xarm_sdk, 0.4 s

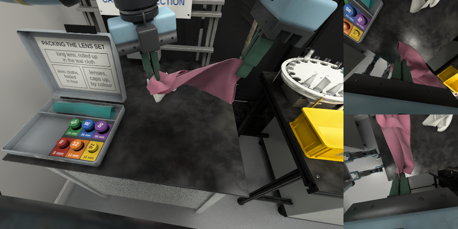R 466 -91 309, 0 21 -98, 100 -1 -1, 2. L 480 93 266, 3 -8 -100, 47 -88 9, 3. Base. Head 8 50. Camera 205 11 462, 64 9 -77, 14 -99 0
right.set_servo_cartesian([465.5, -91.5, 309.3, -179.7, -11.8, 89.2])
right.set_gripper_position(15)
left.set_servo_cartesian([480.5, 92.6, 266.1, 174.9, 0.5, 27.8])
left.set_gripper_position(26)
base.move(0.0, 0.0, 0.0)
head.move(8.0, 49.9)

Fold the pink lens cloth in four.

right.set_servo_cartesian([465.9, -92.0, 337.6, -179.4, -4.0, 90.1])
right.set_gripper_position(2)
left.set_servo_cartesian([479.2, 87.0, 255.0, 171.9, -0.1, 20.5])
left.set_gripper_position(0)
base.move(0.0, 0.2, 0.0)
